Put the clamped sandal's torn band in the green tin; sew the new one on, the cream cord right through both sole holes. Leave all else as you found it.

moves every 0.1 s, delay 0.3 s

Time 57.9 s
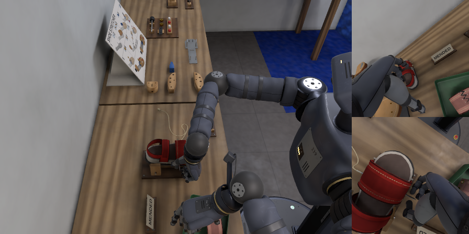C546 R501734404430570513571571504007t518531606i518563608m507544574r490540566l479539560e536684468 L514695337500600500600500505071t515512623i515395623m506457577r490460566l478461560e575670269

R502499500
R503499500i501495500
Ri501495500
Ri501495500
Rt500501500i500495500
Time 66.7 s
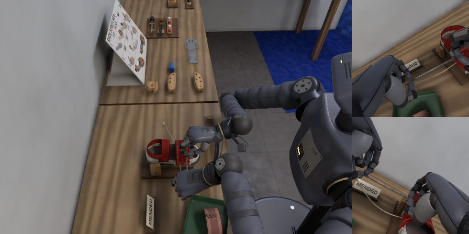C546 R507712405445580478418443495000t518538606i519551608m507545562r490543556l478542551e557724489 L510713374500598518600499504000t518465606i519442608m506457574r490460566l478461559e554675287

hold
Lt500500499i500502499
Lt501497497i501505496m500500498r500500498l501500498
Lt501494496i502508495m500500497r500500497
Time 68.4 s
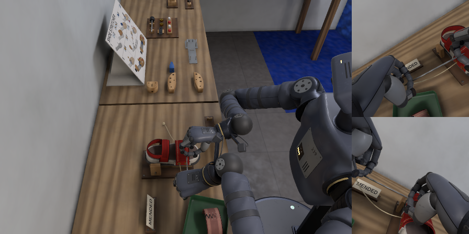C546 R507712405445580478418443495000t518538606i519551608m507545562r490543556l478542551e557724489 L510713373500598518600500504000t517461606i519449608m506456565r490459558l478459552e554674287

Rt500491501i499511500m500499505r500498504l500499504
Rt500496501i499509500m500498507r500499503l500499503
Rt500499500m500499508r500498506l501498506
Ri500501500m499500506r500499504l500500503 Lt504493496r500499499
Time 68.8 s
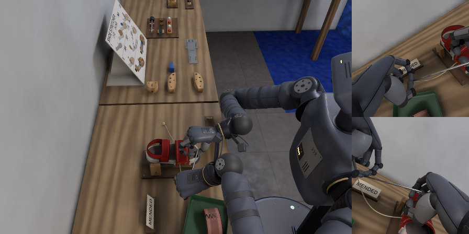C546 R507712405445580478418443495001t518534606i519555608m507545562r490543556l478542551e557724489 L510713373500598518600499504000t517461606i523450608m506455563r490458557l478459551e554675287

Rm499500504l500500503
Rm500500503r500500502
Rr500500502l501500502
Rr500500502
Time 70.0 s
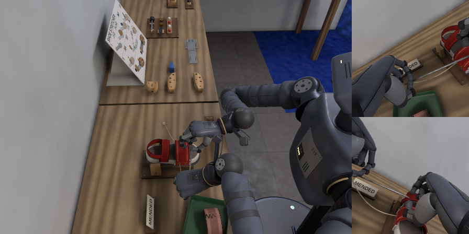C546 R509709410447582480417445495008t518531606i518563608m507543574r490540566l478539560e557722493 L510713373500598518600500504000t517461606i521449608m506455562r490457556l478459551e554675287

R496517540507503492500 L514512491
R498517530505502495500 L517515489500499500500
R498512519503502497500 L515513489500499500500t505492496i500508494
R499507509 L509508493
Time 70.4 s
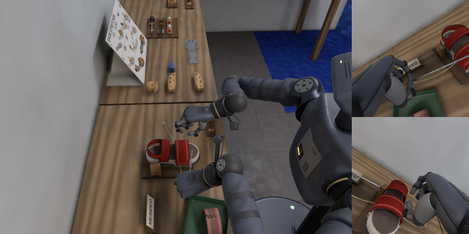C546 R507708425456590491410456495008t518531606i518563608m507543574r490540566l478539560e561715503 L510714373500598518600500504000t517461606i521449608m506455562r490457556l478459551e555675286

hold
R500500501 Li502507495
hold
hold
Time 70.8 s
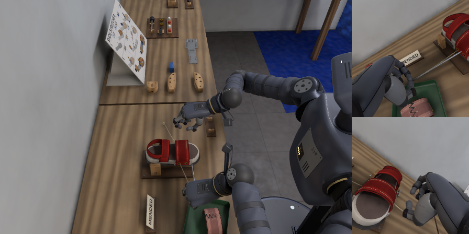C546 R506715437463593498407462495008t518531606i518563608m507543574r490540566l478539560e568714510 L517719368498598517600501506000t519462606i519449608m506455562r490457556l478459551e558678282

hold
hold
hold
hold
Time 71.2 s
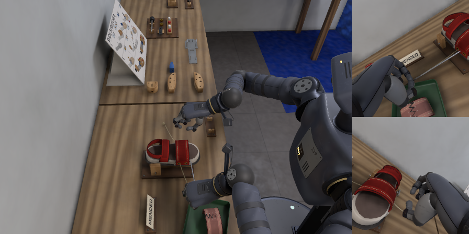C546 R506715437462593498407462495008t518531606i518563608m507543574r490540566l478539560e568714510 L517720369499599517600501505000t519462606i519449608m507455562r490457556l478459551e558678282

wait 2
R504512500 L495508502498501500500
R507524501 L490517505496503500500t501492496
R508528501 L487522507495504499500
R507524501 L487521508496505500500
R504514500 L491515508497503500500
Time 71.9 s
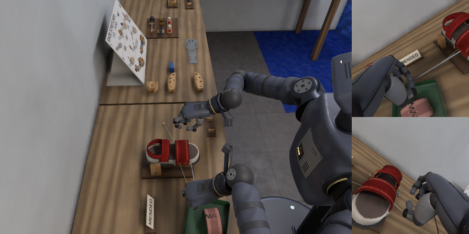C546 R506717437462593498408462495008t518531606i518563608m507543574r490540566l478539560e569715510 L516721369499599516600501505000t520462606i519449608m507455562r490457556l478459551e558678282

R502505500 L496508508e493500508
L498503508
R500500500 L499501508
L500501508500501500500
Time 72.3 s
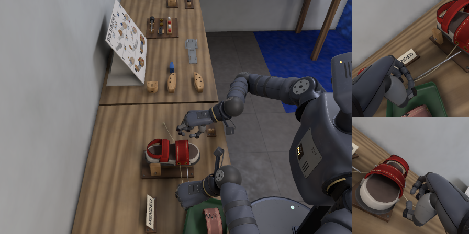C546 R509726438462593498407462495008t518531606i518563608m507543574r490540566l478539560e575719512 L511729371500599511600500499000t519462606i519449608m507455562r490457556l478459551e554682287

L500500508
hold
L500500502
hold
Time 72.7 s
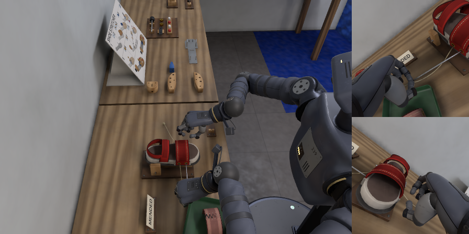C546 R509726438462593498408462495008t518531606i518563608m507543574r490540566l478539560e575719512 L510730375500600510600500499000t519462606i519449608m507455562r490457556l478459551e551681290

hold
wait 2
R498505500 L500500511
R496510500 L500502522501500500500
R496512501 L499504529502500501500
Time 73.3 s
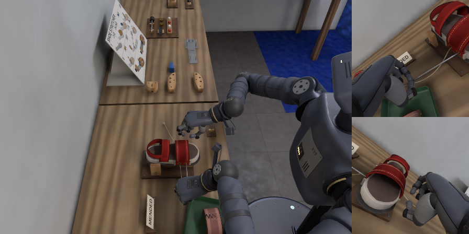C546 R509726438462593498407462495008t518531606i518563608m507543574r490540566l478539560e575719512 L510730377501600510600500498000t519462606i519449608m507455562r490457556l478459551e550682291

R496511500500499500500 L499504530503500501500e487502523
R496510500e502501501 L499503530503500500500
R496510500e502500501 L500502530503500500500
R497506500 L500501531t500493496i502508494
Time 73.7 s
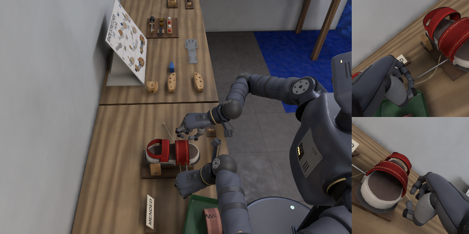C546 R508730438463593498407463495008t518531606i518563608m507543574r490540566l478539560e576720512 L510731384500599511600500498000t519462606i519449608m507455562r490457556l478459551e546683297

L499501530
L499500526
L500500520
L500500511
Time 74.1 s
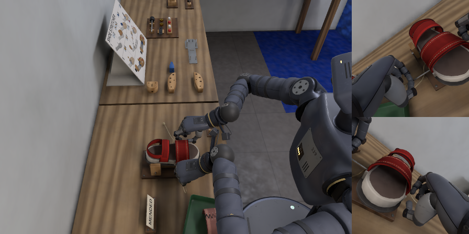C546 R506734438463593498407462494008t518531606i518563608m507543574r490540566l478539560e577721513 L509732397500599515600500498000t519462606i519449608m507455562r490457556l478459551e541683308

hold
hold
hold
hold
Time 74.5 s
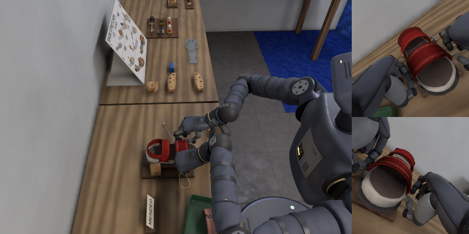C546 R506734438462593498408462494008t518531606i518563608m507543574r490540566l478539560e577721513 L509732406500599515600500498000t519462606i519449608m507455562r490457556l478459551e538684317

hold
Ri500499500
Rt499505500i500495500 Lt500497498i501504497
Lt500501500i500499500
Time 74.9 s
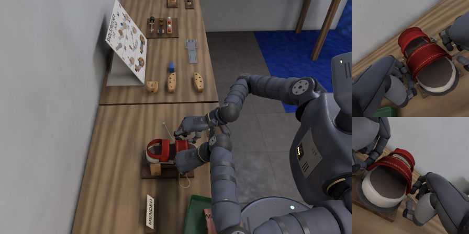C546 R506734438462593498408462494008t518531606i518563608m507543574r490540566l478539560e577721513 L508732406500599515600501498000t519462606i519449608m507455562r490457556l478459551e538684317

Rt500504500i501495500 Lt500502500i500498500
Ri501495500 Lt500503500i499497500
Ri501495500 Lt500504500i499495500m500500501r500500501
Rt500501500i500495500 Lt499512500i498486500m500500502r500501502l500501501
Rt500503500i500496499 Lt498518501i498480500m500501507r500502506l501502505
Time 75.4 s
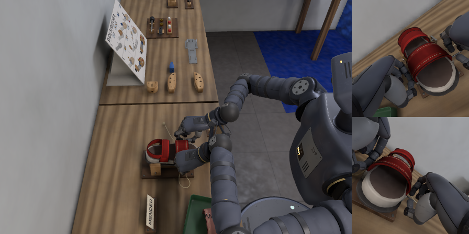C546 R506734438462593498408462494001t517535606i518559608m507543574r490540566l478539560e577721513 L509732406500599515600501498000t519462606i519449608m507455562r490457556l478459551e538684317

Rt500503500 Lt496518507i497475506r500501504l500501504
Rt500499499i500499499 Lt498517515i498476517m500500506l501501506
Rt501502498i501496498m500500499r500500499l501500499 Lt498524516i499475515m500501505r500502503
Rt501505496i501493496m500500497r500500497l501500497 Lt500525509i500481507m500501504r500502504l501501504
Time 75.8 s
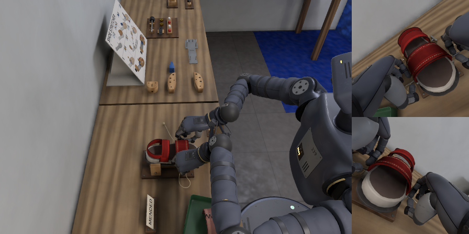C546 R506734438462593498408462494000t517537606i519553608m507543574r490540566l478539560e577721513 L509732406500599515600501498016t518475607i517434608m507455565r490459558l478460552e538684317

Rt501507496i502493496m500500497 Li500489500l500500502
Rt500508497i501493496m500500497r500500497l501500497 Lt499509498i500494498r500500502
Rm500500497r500500497 Lm500500501
Rm500500497r500500497l501500498 Lr500499501
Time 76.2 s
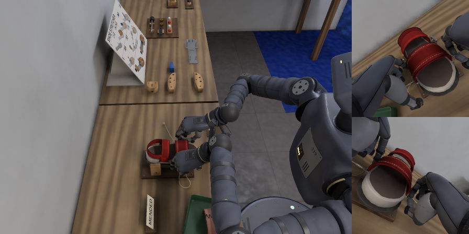C546 R506734438462593498408462494000t518537606i519552607m507543573r490540565l479539559e577721513 L509732406500599515600501498055t516499624i515403625m507456572r490460563l479461558e538684317

Rt501506498i500493496m500500497r500500497l500500498 Lr500499501
Rt501503499i500496498m500500497l500500498
Rt501502500i500497499m500501498r500501499l500501499
hold
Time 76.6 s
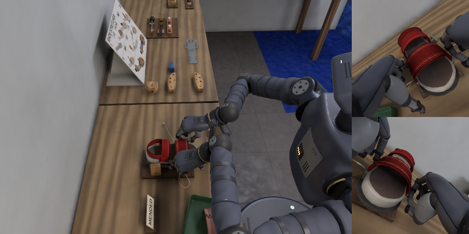C546 R506733438462593498408462494000t517539605i520551607m507543569r490540561l479539555e577721513 L509732406500599515600501498070t515512623i515398625m506457574r490460565l478461560e538684317

Rt501502499m500500501r499502500l500501501
hold
Rm500500502r500500501
hold
